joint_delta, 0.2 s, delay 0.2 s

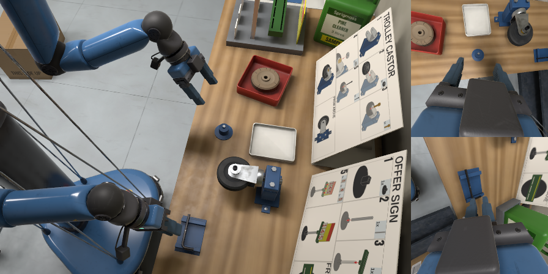R joints -12 -13 113 -3 -67 -81, 466 -141 98, 54 7 -84, 84 4 54, 15. L joints 12 -11 126 15 -84 -24, 470 238 186, 55 -15 -82, -25 -97 0, 70. Torso joints 845. Base. Camera 615 -342 962, -13 48 -87, 98 21 -3

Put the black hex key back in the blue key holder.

R486508566479444493500 L500500501500500500500 B500500500
